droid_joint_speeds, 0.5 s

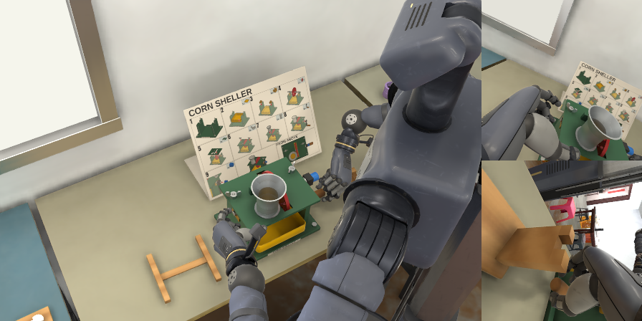R joints -34 44 -4 105 94 -64 -156, 240 -241 844, 49 41 -77, -64 77 0, 18, tips 15 24 124, 15 70 125, 6 44 74, -10 40 66, -21 39 60. L joints 10 64 -57 131 6 -14 106, 349 69 1041, -7 -86 -50, -100 9 -1, 54, tips 14 0 125, 15 -94 126, 6 -44 74, -10 -41 66, -21 -39 60. Torso joints 859. Base. Camera 65 708 2071, 27 -59 -76, -90 -43 1

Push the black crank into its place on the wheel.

[0.02, 0.00, 0.00, -0.01, 0.01, -0.01, 0.00, 0.82, 0.000, 0.000, 0.000, 0.000, 0.000, 0.000, 0.000, 0.000, 0.000, 0.000, 0.000, 0.000, 0.000, 0.000, 0.000, 0.00, 0.00, 0.00, 0.00, 0.00, 0.00, 0.00, 0.44, 0.000, 0.000, 0.000, 0.000, 0.000, 0.000, 0.000, 0.000, 0.000, 0.000, 0.000, 0.000, 0.000, 0.000, 0.000, 0.000, 0.000, 0.000, 0.000]
